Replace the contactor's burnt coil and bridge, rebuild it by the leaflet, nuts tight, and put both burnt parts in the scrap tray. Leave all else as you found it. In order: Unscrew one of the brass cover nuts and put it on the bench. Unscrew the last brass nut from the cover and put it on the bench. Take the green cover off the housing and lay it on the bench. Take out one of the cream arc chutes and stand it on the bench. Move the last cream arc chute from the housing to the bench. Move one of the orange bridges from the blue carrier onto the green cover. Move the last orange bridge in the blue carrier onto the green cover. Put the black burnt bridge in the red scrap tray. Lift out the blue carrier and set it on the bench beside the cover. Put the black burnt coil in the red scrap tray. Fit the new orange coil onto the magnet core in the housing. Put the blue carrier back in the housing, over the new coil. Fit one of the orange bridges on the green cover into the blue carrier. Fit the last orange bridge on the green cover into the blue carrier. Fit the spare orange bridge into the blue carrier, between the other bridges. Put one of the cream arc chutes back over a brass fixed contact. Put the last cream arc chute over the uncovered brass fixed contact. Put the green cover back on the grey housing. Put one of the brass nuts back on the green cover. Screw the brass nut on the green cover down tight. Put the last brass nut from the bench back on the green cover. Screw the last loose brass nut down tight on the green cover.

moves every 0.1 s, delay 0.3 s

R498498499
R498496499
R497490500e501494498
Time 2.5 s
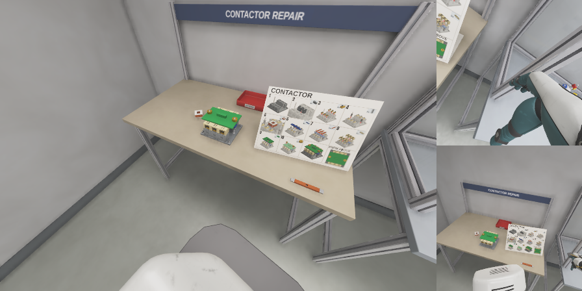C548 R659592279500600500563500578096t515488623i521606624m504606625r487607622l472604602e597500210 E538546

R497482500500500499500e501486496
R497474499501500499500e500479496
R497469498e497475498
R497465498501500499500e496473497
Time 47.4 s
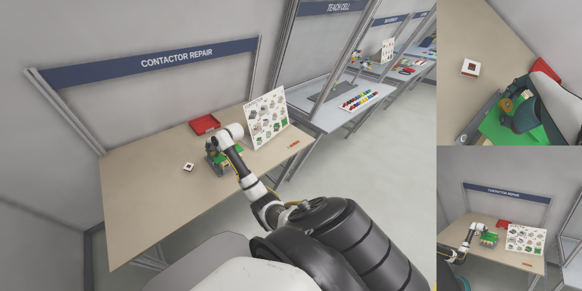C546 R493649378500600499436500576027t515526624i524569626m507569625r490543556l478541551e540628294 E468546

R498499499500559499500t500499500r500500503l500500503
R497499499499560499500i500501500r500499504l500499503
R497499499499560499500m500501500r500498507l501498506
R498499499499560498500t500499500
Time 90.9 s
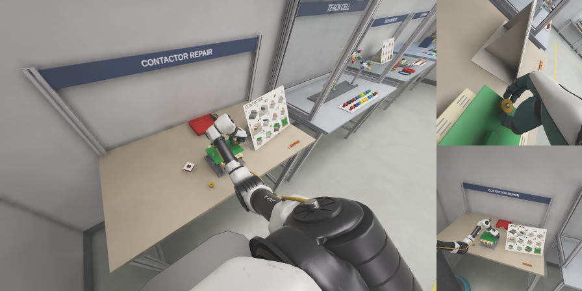C546 R524650398499600500585501552025t514527624i524567625m506568625r490542556l478542551e524618308 E468546

hold
hold
R500498499500499500500t501503501i500497501m501497501r500498510l501498509
R500499499500497500500i500501501
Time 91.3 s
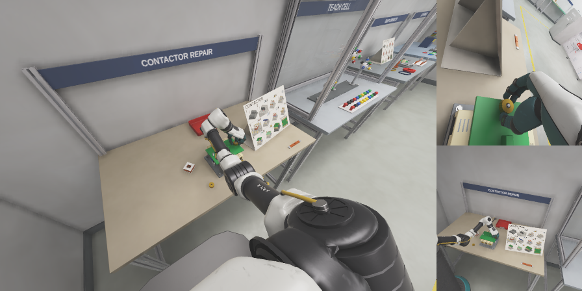C546 R524650398500600500599500516025t514527624i524567625m506568625r490542556l478542551e517610315 E468546

R500499499500491500500t501501500m500499500
R500499498500483500500t501503499i500498499r500501501l500500501
R500498498500467500500t501508497i499495498m500497498r500500497l500500497
R500498498500453500500t500505499i500497499m500498499
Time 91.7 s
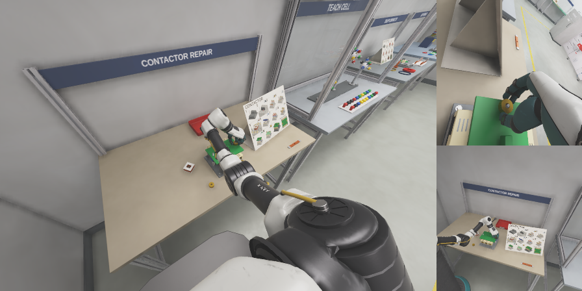C546 R524649398500600500598500518023t514528625i524567626m507566626r490540564l479539558e517610315 E468546

R501498498501445500500t499505498i500497499m500498499r500500497
R501497498501443500500t499506498m500497499r500500497l501501498
R500497498501442500500t499508498i499496499l501501498
R500497498500442500500t498509498i499495499m500496499r500500497l501501498
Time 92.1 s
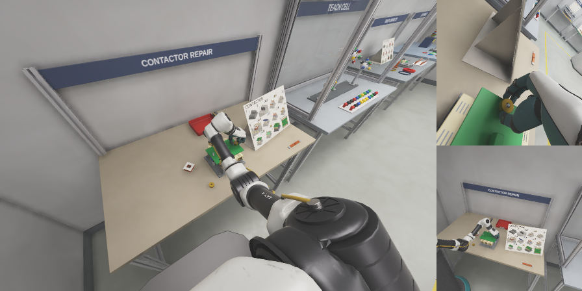C546 R524650398500600499583500556022t516529624i524566625m506566625r490540563l479539557e525618307 E468546

R500497499500442501500t498509498l500500498
R500498499500443501500t498510498i499494499m500495499r500501497l500500498
R500497498500445501500l500500498
R500497498500448501500m500494498l500501498
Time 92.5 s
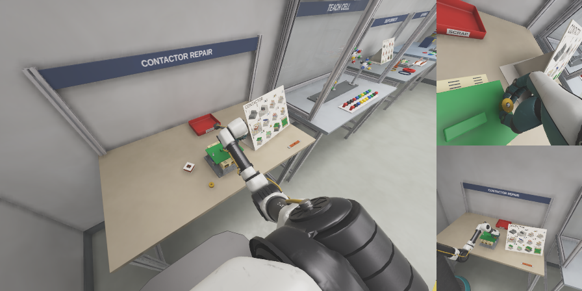C546 R524650398501600500519500598021t516530623i524566625m506566625r490540560l479540555e544624300 E468546

R500498499500450501500
R500498499500451501500t500509497i499493498r499501499
R500498499499452501500
R500498500499452501500
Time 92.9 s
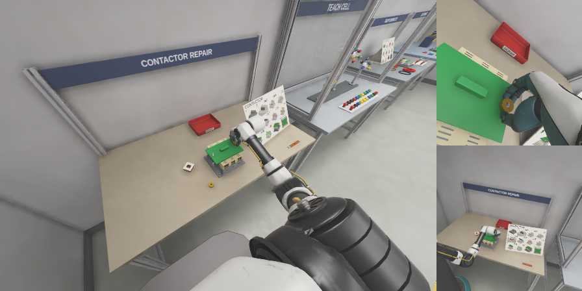C546 R524650398501600500446501584020t514531624i524566625m506566625r490541557l479541552e562616303 E468546

R500498499499454501500r500502499
R500497498500468501500
hold
hold
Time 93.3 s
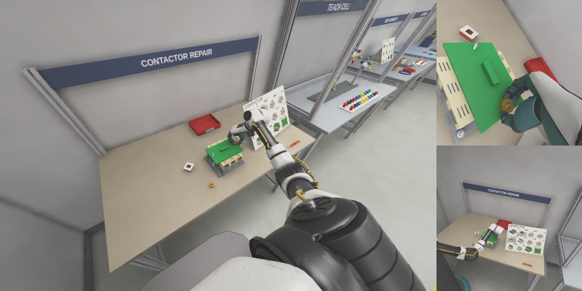C546 R524650398501600500406501533020t514530624i524566625m506566625r490542557l478541551e559607314 E468546

hold
hold
Rt500508498i499496499m500495498
R500497498500505500500t500503500i500498500m500498500
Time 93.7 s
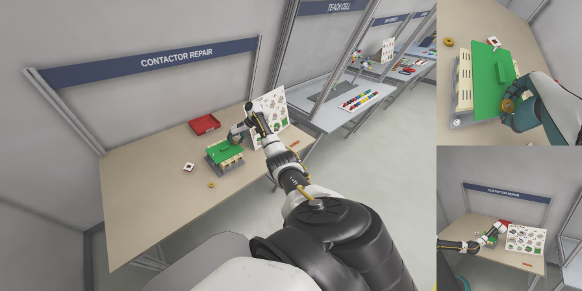C546 R525650398500600500400500505020t514530624i524565625m506565625r490543556l478541551e553602320 E469546

R500498498500521499500t500499500i500501500m500501500
R500498498500537499500t500498500i500503500m500503500
R500498497500546500500
R499498498500548501500
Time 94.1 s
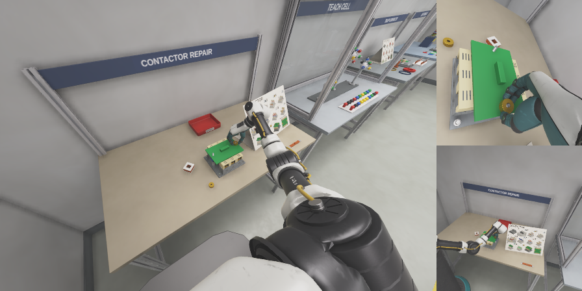C546 R524649398500600500400500507021t514529624i524566625m506566625r490543556l478541551e554603320 E468546

R498498498500548501500
R498499498500549500500
R498499499501551500500
R498499499500554500500
